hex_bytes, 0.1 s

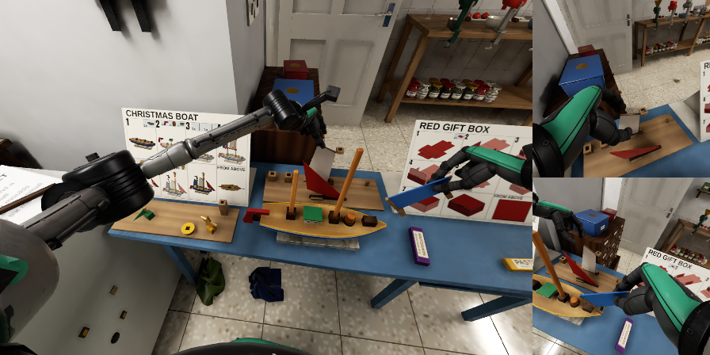R 361 358 314, -38 91 13, 11 -10 99, 0, tips 15 39 124, 24 51 125, 6 52 125, -10 43 56, -22 42 51. L 155 389 519, 53 85 1, -10 8 -99, 39, tips 15 -20 125, 23 -74 125, 6 -74 125, -9 -40 66, -21 -39 59. Base. Head 12 45. Camera 631, 0 73 68, 100 1 0

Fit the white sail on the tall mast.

800800800800800800FFF8008008008008008008008008008008008008008008007F478C87B81181E7FFA018007D57FA8008147FA800800800800800800800800800800800800800800
